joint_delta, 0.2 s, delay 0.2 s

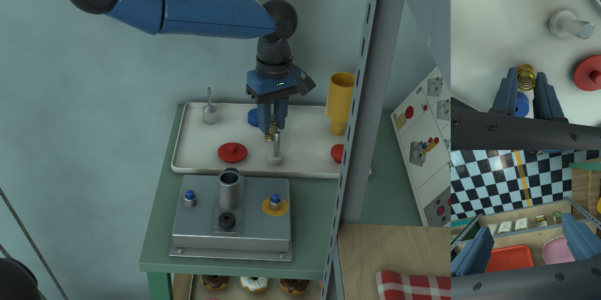R joints 20 -12 119 0 -107 -20, 341 -310 161, 0 0 -100, 0 100 0, 94. L joints 23 24 52 0 -76 98, 527 401 40, 1 0 -100, -86 -51 0, 25. Torso joints 845. Base. Camera 518 -504 682, -7 78 -62, 100 9 -1

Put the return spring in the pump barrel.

R501499501500500499500 L498480574500446502494 B500500500
